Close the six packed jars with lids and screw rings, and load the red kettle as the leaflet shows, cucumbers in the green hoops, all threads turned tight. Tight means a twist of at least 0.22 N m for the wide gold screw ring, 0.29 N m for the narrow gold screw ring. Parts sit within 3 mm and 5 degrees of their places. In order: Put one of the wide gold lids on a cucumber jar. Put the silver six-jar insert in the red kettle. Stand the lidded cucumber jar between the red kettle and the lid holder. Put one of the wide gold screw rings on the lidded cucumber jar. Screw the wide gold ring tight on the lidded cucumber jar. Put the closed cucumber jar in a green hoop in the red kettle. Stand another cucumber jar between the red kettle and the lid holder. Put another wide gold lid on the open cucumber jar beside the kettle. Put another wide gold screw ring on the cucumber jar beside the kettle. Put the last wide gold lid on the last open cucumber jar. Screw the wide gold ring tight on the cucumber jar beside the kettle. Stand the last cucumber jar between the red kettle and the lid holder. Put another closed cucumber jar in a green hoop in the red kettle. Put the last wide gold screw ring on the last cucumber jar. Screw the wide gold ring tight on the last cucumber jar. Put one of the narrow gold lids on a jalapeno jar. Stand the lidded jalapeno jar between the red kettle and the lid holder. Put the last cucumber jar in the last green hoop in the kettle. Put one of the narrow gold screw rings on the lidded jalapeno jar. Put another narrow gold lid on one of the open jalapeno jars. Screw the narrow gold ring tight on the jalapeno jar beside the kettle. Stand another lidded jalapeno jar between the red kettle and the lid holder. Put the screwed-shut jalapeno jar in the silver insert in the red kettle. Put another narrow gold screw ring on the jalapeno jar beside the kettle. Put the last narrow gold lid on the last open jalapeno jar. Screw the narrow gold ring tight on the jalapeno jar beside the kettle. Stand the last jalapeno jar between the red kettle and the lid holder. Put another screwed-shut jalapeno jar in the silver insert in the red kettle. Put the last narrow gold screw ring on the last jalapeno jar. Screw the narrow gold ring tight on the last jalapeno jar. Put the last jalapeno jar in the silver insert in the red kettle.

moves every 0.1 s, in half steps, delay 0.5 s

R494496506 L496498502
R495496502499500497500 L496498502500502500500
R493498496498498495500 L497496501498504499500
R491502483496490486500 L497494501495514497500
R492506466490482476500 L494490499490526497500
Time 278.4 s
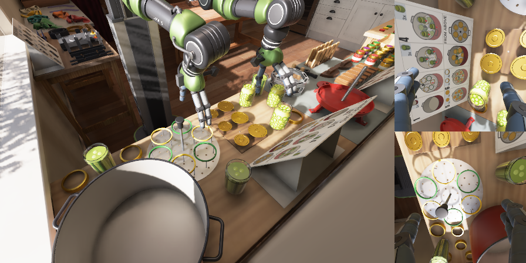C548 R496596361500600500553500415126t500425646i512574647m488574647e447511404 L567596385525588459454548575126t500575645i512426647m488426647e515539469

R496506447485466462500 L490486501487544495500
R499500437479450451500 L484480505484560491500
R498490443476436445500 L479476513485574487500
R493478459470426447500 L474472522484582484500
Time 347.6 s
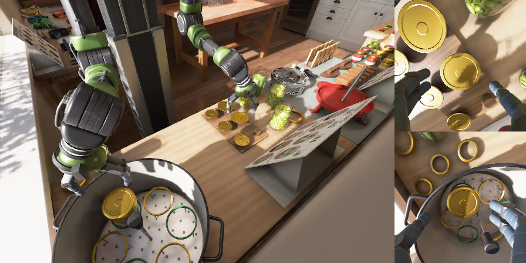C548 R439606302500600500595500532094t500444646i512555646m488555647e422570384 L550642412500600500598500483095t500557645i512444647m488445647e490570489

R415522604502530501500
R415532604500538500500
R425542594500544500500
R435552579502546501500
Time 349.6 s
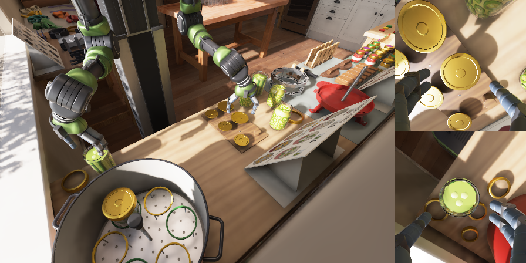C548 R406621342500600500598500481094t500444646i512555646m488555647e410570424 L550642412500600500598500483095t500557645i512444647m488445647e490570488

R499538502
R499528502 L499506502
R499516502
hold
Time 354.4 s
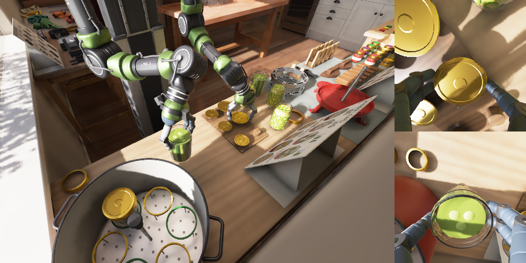C548 R486614345499600500559501581076t500454645i512547646m488547647e419572400 L551652412499600501598501483081t500550646i512452647m488452647e492571486

R513564499
R504548501
R499534502
R499520502
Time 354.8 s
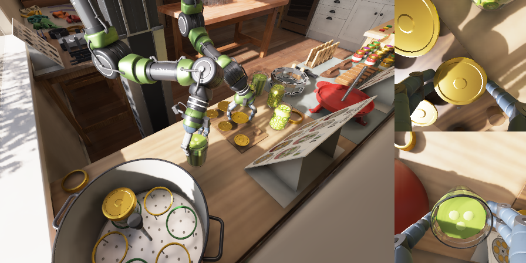C548 R498622345499600500551500586076t500454645i512547646m488547647e428571396 L551652412499600501598501483081t500550646i512452647m488452647e492571486

hold
hold
hold
R499500502t500525497i500479498m500479498
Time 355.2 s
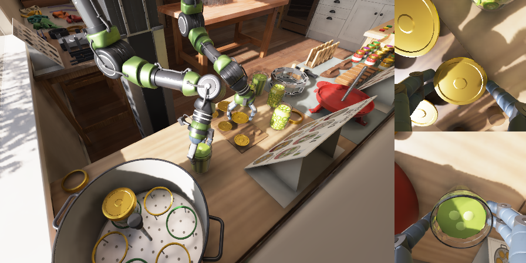C548 R501634345500600500550500587076t500454645i512547646m488547647e431570396 L551652412499600501598501483081t500550646i512452647m488452647e492571486

R499496502t500508500i500493500m500493500
R499486502t500499500i500501500m500501500
R499472502t500498500i500502500m500502500
R500442500t500498500i500503500m500503500
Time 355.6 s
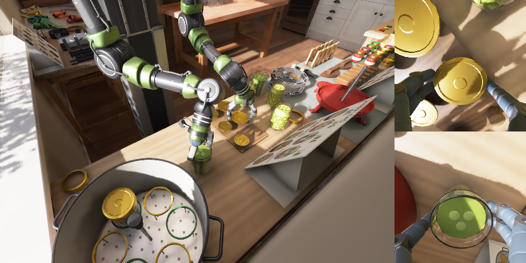C548 R501636345500600500550500587076t500454645i512547646m488547647e431570395 L551652412499600501598501483081t500550646i512452647m488452647e492571486

R497416500t500496500i500504500m500504500 L499496502
R497384500t500488500i500511500m500511500 L499482502
R497360500499498502500i500508500m500509500 L497464498
R499342502499484502500m500506500 L489440487500504500500
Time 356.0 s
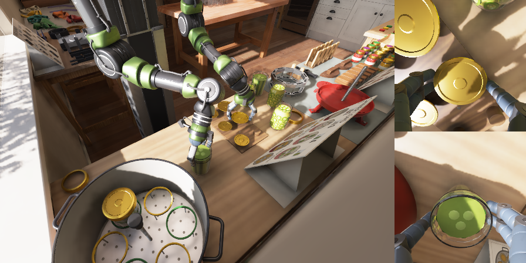C548 R501635345500600500550500587080t500452645i512549647m488549647e431570395 L551652412499600501598501483081t500550646i512452647m488452647e492571486

R498334503500468503500t500498500 L477422474500512500500
R493332503499448504500i500501500 L459420451500522500500
R484334501499436504500 L441428428499530502500
R467350498499434504500 L424440401499538502500
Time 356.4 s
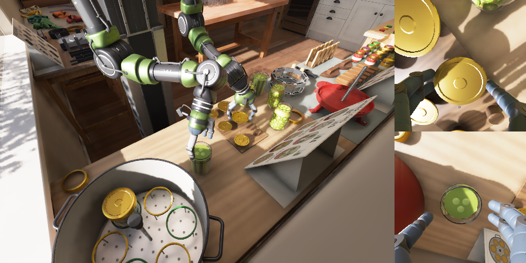C548 R501620345500600500550500587094t500444645i512556647m488556647e431570396 L551651412499600501598501483081t500550646i512452647m488452647e492571486

R447370494499440504500 L409450383499544502500
R418402490499454504500 L399456373500544500500
R393432487498470503500 L396458368500542500500
R370470485498496503500 L396458368498540499500
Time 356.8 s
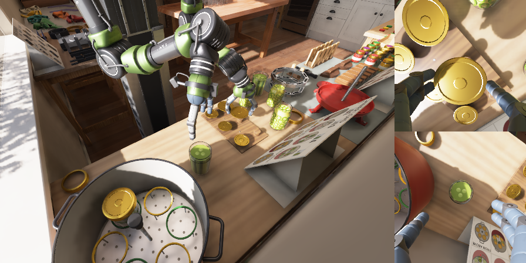C548 R501591345499600499531501595102t500440645i512559647m488559647e433570395 L546639407499600501597501475081t500550646i512452647m488452647e492570488

R356500485496522502500 L394458367497536500500
R346526485496548502500 L394458370499532502500
R343542485493568503500 L397458369499528502500
R343554485493582503500 L401460374499526502500
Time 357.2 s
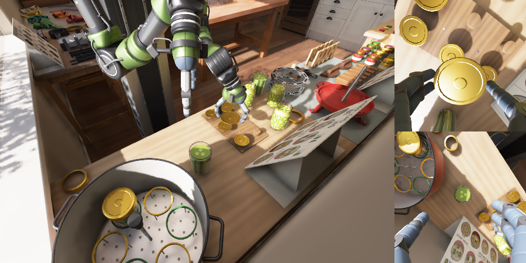C548 R491570344498600498498502600102t500440645i512559647m488559647e433569393 L531630387500600501587501452081t500550646i512452647m488452647e498572481

R344558484492590501500 L408462384499522502500
R344560484492594501500 L426468407499518502500
R346560485490596500500 L446476434499512502500
R347560486490598500500 L471486465
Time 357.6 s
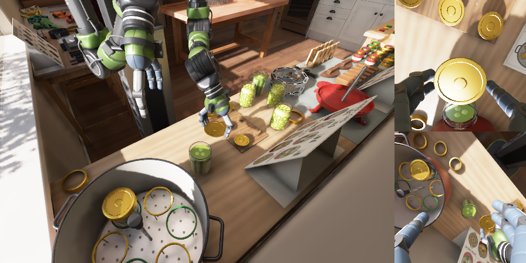C548 R466570341497600497512504599102t500440645i512559647m488559647e420572398 L513623364500600500575500434081t500550646i512452647m488452647e500572464

R347558486490600500500 L488492486
R350562486488600499500
R353568485488600499500
R359582487490600497500
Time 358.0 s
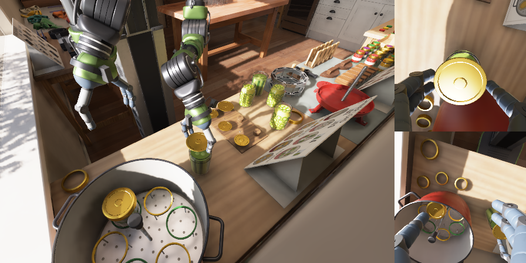C548 R443579338495600495554507584102t500440645i512559647m488559647e407572410 L500618346500600501567500426081t500550646i512452647m488452647e497568444

R367592486490600497500
R381608488490598497500
R395622488490596497500
R416638494490592497500
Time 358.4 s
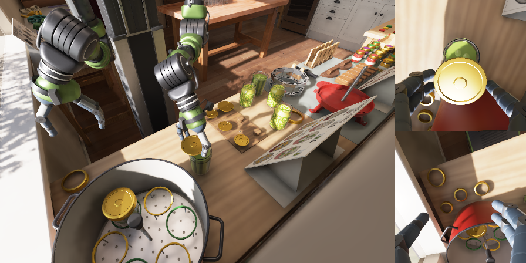C548 R413591335494600493594508532102t500440645i512559647m488559647e407571419 L496616341500600500565500424081t500550646i512452647m488452647e496566439

R436648496490588497500
R458652500491570499500
R477642501494548498500
R490616503496524499500
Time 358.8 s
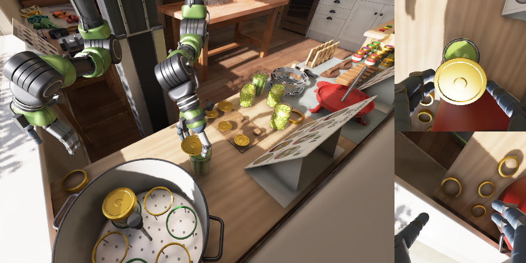C548 R391607332492599492596505474102t500440645i512559647m488559647e413571417 L496616341500600500565500424081t500550646i512452647m488452647e496566440

R498584503
R500546503
hold
R500504503500500500500
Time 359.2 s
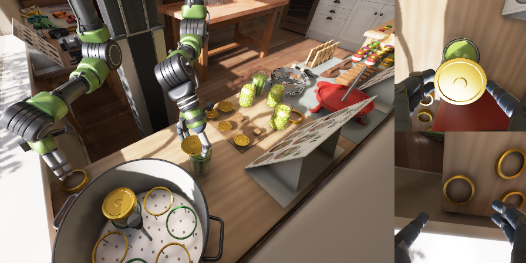C548 R380633331490599491573501432102t500440645i512559647m488559647e414572410 L496616341500600500565500424081t500550646i512452647m488452647e496566440

hold
hold
hold
hold
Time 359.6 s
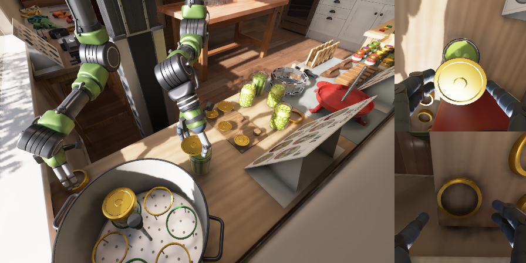C548 R380647331490599490568500427102t500440645i512559647m488559647e414572406 L496616341500600500565500424081t500550646i512452647m488452647e496566440

hold
hold
L502498504
hold
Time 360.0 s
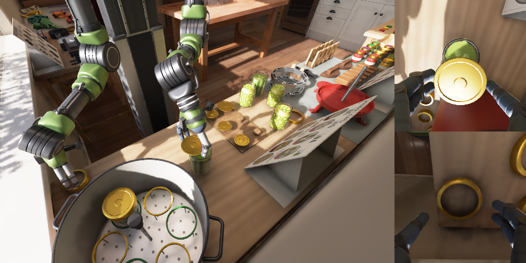C548 R380647331490599491568500427102t500440645i512559647m488559647e414572406 L496616341500600500565500424081t500550646i512452647m488452647e496566440

hold
hold
L506512509
L514526515
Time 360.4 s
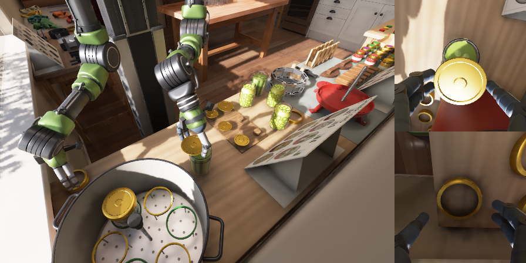C548 R380647331490599491568500427102t500440645i512559647m488559647e414572406 L496616341500600500565500424081t500550646i512452647m488452647e496566440

L526542526
L532548531
L527548527
L515542516
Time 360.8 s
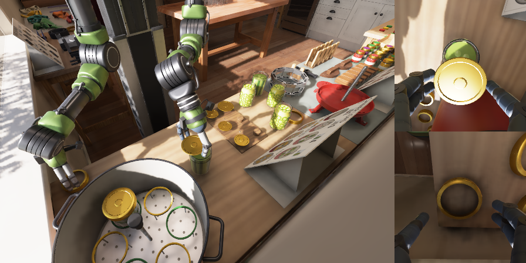C548 R380647331490599491568500427102t500440645i512559647m488559647e414572406 L496616341500600500565500424081t500550646i512452647m488452647e496566440

L506532509
L501524506
hold
L499504502
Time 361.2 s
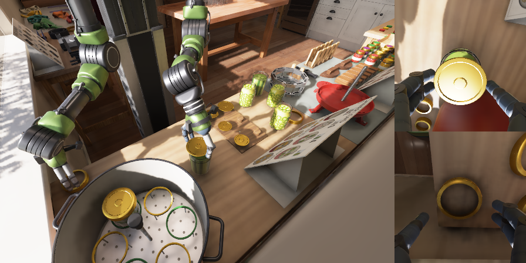C548 R380647331490599491568500427102t500440645i512559647m488559647e414572406 L500623345500600500565501424081t500550646i512452647m488452647e497568443

hold
hold
hold
R501514506 L500500503t500499500m500501500
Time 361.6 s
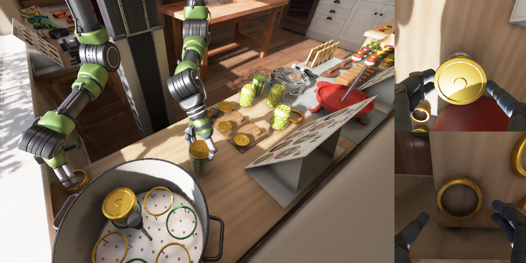C548 R380647331490599491568500427102t500440645i512559647m488559647e414572406 L501629346500600500565500424081t500550646i512452647m488452647e498568445

R501530508 Lt500501500i500500501m500500501
R501540508 L500488503t500502500i500498500m500498500
R503542507 L500472503t500503500i500497500m500497500
R502534504 L500446503t500504500i500496500m500496500
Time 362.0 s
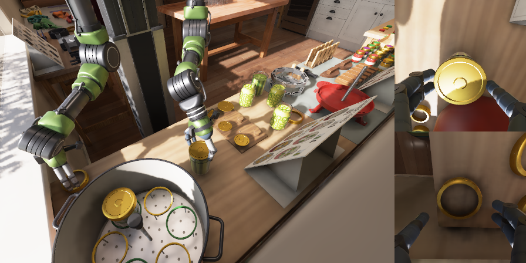C548 R380647331490599491568500427102t500440645i512559647m488559647e414572406 L501629346500600500565500424081t500550646i512452647m488452647e498568445

R500526503 L500422503t500505500i500494500m500494500
L500390503500502500500
L500364503
L502348504i500498499
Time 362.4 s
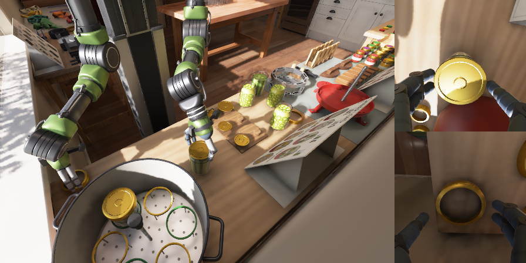C548 R380652332490599491569500427102t500440645i512559647m488559647e414572406 L501629346500600500565500424084t500551646i512451647m488451647e498568445

L504344508
L508350520
L511360535
L520382561501498498500
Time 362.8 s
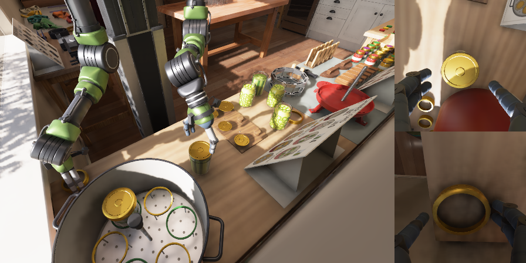C548 R380657332490599491568500427102t500440645i512559647m488559647e413572404 L501614346500600500565500424094t500556646i512445647m488445647e498568445

L531406584501496498500
L540440608501492498500
L546468627502490501500
L551496641502486501500
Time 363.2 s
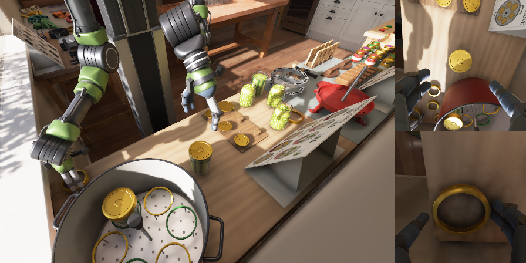C548 R380657332490599491568500427102t500440645i512559647m488559647e413572404 L502588347500600499564500423095t500557646i512444646m488445647e497567441

L556518649502484501500
L557534650503480500500
L557542650503478500500
R500500503 L556546649501474498500
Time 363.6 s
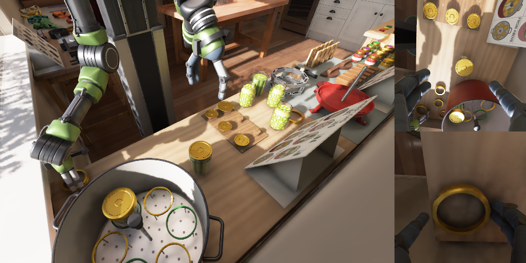C548 R380657332490599491568500427102t500440645i512559647m488559647e413572404 L507573362500600499566499425095t500557646i512444646m488445647e499568443

L552550646501470498500
L550560642501464498500
L548572636501462498500
L544586623501460498500
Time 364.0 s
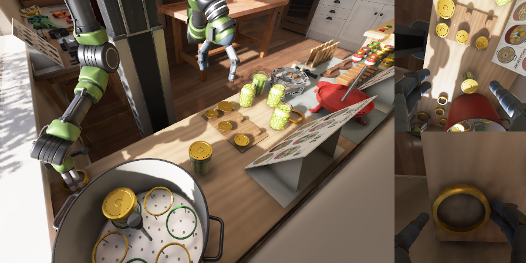C548 R380657332490599491568500427102t500440645i512559647m488559647e413572404 L516575383499600499572500431095t500557646i512444646m488445647e500572464

L538598609501462498500
L532614589501466498500
L526630573501470498500
L520644554500476500500
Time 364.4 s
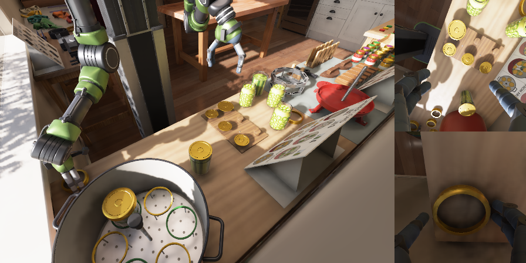C548 R380657332490599491568500427102t500440645i512559647m488559647e413572404 L525584408500600499583500444095t500557646i512444646m488445647e496570492

L513652537500484500500
L508650520
L501638508
L500610503
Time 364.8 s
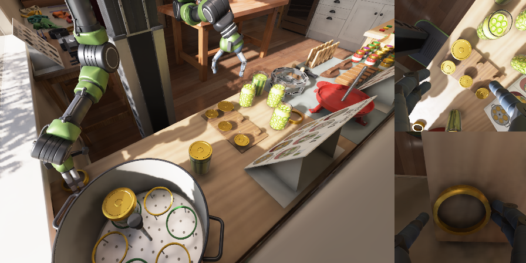C548 R380657332490599490568500427102t500440645i512559647m488559647e413572404 L533603429500600500594500467095t500557646i512444646m488445647e484562512

L499580502
L499544502
hold
hold
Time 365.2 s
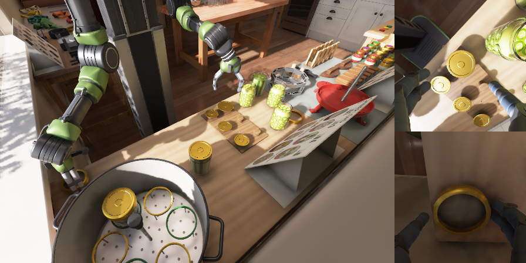C548 R380657332490599491568500427102t500440645i512559647m488559647e413572404 L535629435499600500597501476095t500557646i512444646m488445647e477559514

L502500501
hold
hold
hold
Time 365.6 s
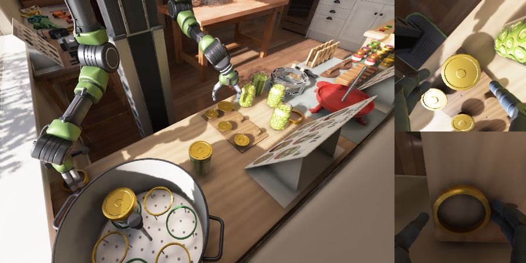C548 R380657332490599491568500427102t500440645i512559647m488559647e413572404 L535642435500600500597501476095t500557646i512444646m488445647e478560511

hold
hold
L498500499
hold
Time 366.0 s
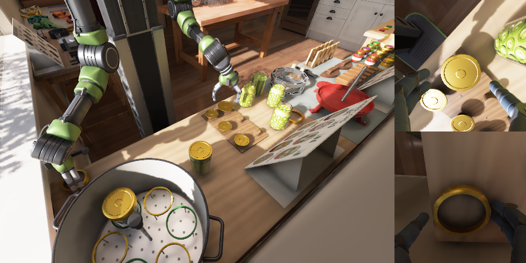C548 R380657332490599491568500427102t500440645i512559647m488559647e413572404 L535642435500600500597500476095t500557646i512444646m488445647e478560511

hold
hold
Rt500505500i500496500m500496500 L503516502
Rt500513500i500488500m500489500 L504532501
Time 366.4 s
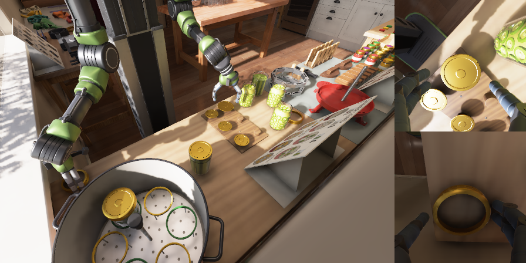C548 R380657332490599491568500427102t500440645i512559647m488559647e413572404 L535642435500600500597500476095t500557646i512444646m488445647e478561511

Rt500513500m500489500 L504544501
R500498500t500511500i500488500m500489500 L503544500499500502500
Rt500506500i500496500m500497500 L502536501
R500496500t500519499i500487500m500488500 L500526500
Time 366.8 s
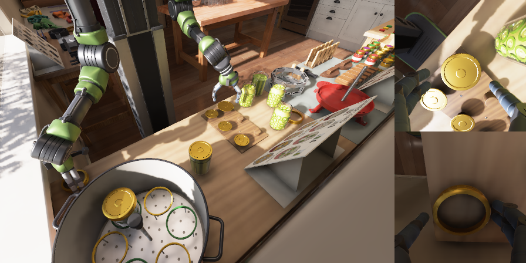C548 R380657332490599491568500427102t500440645i512559647m488559647e413572404 L535642435500600500597500476095t500557646i512444646m488445647e479561511

R500484500t500531496i500477499m500478499 L499516502
R502466501t500534495i500474498m500475498
R506438502500496500500t500534495i500471498m500472498
R515414503503488500500
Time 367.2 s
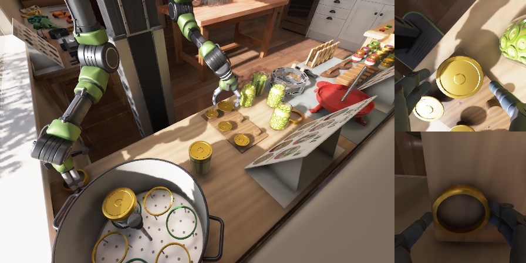C548 R380657332490599491568500427086t500448645i512551647m488551647e413572404 L536649435499600500597501476095t500557646i512444646m488445647e479562509

R531394505504478501500
R549386508506464502500
R572390510509448501500
R591398511510432500500
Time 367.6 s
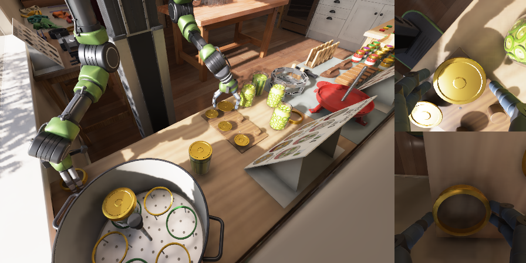C548 R380653332490599490568500427084t500451645i512552646m488552646e414572405 L535652435499600500597501476095t500557646i512444646m488445647e479562508

R607412513512418501500
R613426515512410501500
R615442514513404499500
R613454515511402498500
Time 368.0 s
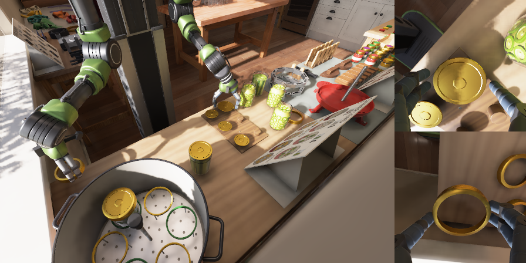C548 R386635333491599491579502438083t500451645i512552646m488551647e414572411 L535652435499600500597501476095t500557646i512444646m488445647e479562508

R611464514510402497500
R608468514508402496500
R608470514509402494500
R608470514509400494500
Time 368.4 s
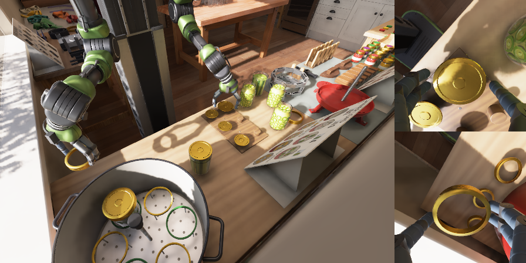C548 R404621335493600494598506482083t500451645i512552646m488551647e411571419 L535652435499600500597501476095t500557646i512444646m488445647e479562508

R609470512507400493500
R609470512506400492500
R612470512504402491500
R615470511504402491500
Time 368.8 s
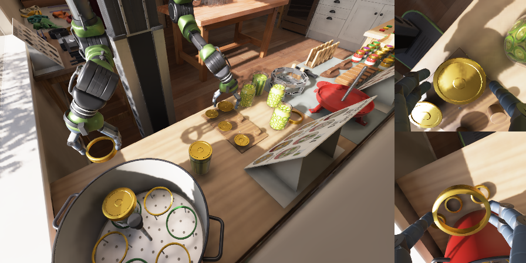C548 R423614337497600497592504539083t500451645i512552646m488551647e405570422 L535652435499600500597501476095t500557646i512444646m488445647e479562508

R619468512504402488500
R624466513504402488500
R633468514502402487500
R642472516501402486500
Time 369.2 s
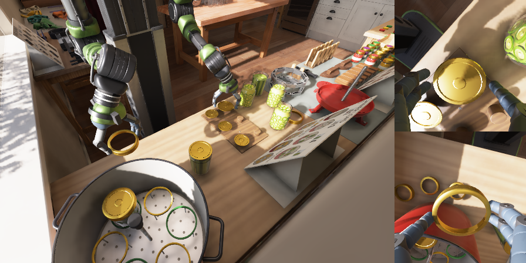C548 R442609339500600501555499584083t500451645i512552646m488551647e400570421 L535652435499600500597501476095t500557646i512444646m488445647e479562508

R644484515501410486500
R642500516501418486500
R627526515499434487500
R608552514498446489500
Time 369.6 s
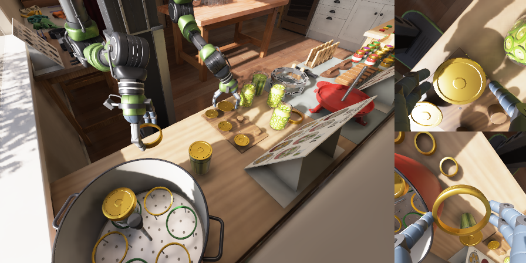C548 R463603341504600505500495600083t500451645i512552646m488551647e401571416 L535652435499600500597501476095t500557646i512444646m488445647e479562508

R579580510499462492500
R554596507500472493500
R531592505
R514574505501492496500
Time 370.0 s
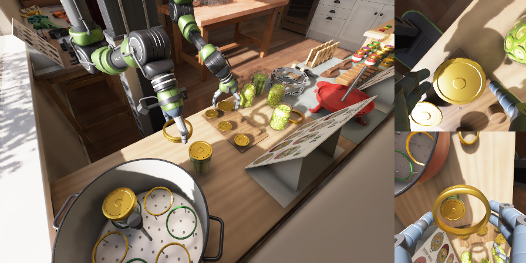C548 R487601344507599508449496586083t500451645i512552646m488551647e409572407 L536652435499600500597501476095t500557646i512444646m488445647e479562508

R503546502
hold
hold
hold
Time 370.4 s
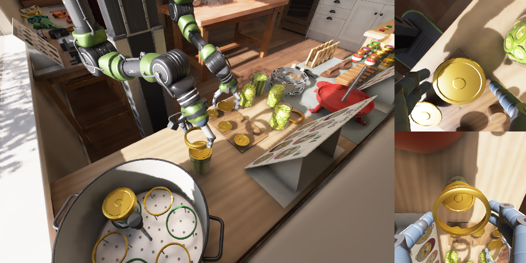C548 R500612345508599509432499573083t500451645i512551646m488551647e414572403 L536652435499600500597501476095t500557646i512444646m488445647e479562508

R499500502
R499502502 Lt500496500i500505500m500503499
R498512499 Lt500495500i500506500m500510499
R498522499499500502500 Li500506500
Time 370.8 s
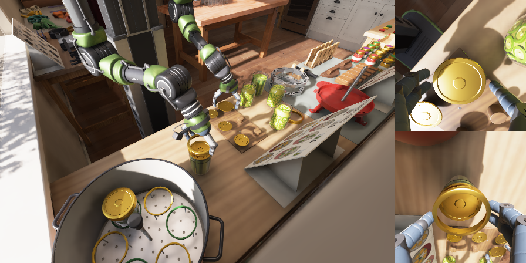C548 R502622346510599510429500571083t500451645i512552646m488551647e414572403 L536652435499600500597501476095t500557646i512444646m488445647e479562508

R498528499 Lt500495500i500506500m500505500
R500528500 Lt500495500i500505500m500502500
R500522500 Lt500499500i500501500m500502500
R499516502 Lt500499500i500500501m500504500
